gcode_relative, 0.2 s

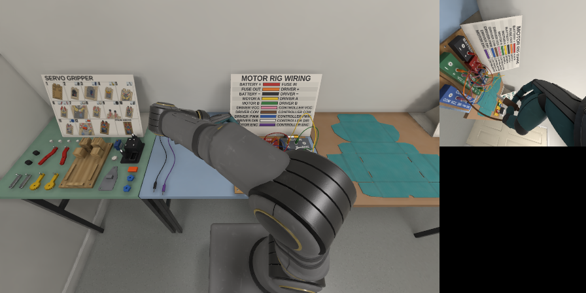R 347 104 313, -30 -72 -63, 87 -48 13, 0, tips 16 32 90, 16 51 91, 5 38 52. Base. Head 0 52. Camera 14 159 701, 62 0 -79, 0 -100 0

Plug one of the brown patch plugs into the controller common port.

G91 G1 X3.2 Y22.7 Z8.3 A0.0 B0.0 C3.4 S0.0
